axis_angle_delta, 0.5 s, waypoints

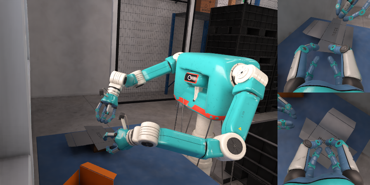R 594 18 127, 41 36 -84, 2 -92 -38, 16, tips 0 -15 123, 15 0 123, 0 14 123, -15 0 123. L 588 166 89, 44 -77 -47, -46 -64 61, 36, tips 0 25 123, 25 0 123, 0 -25 123, -24 0 123. Base. Camera 771 946 500, -34 -91 -24, -94 33 7

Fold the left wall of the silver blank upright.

right position: 0.2 0.3 -0.9; rotation: -0.09 0.27 -0.96 4.2; gripper: 1.5; thumb: 0.0 0.0 0.0; index: 0.0 0.0 -0.1; middle: 0.0 0.0 0.0; ring: 0.0 0.0 -0.1
left position: 0.2 -0.2 -1.0; rotation: 0.09 0.80 0.59 1.3; gripper: 3.6; thumb: 0.0 0.0 0.0; index: 0.0 0.0 0.0; middle: 0.0 0.0 0.0; ring: 0.0 0.0 0.0
base: 0.0 0.0 0.0
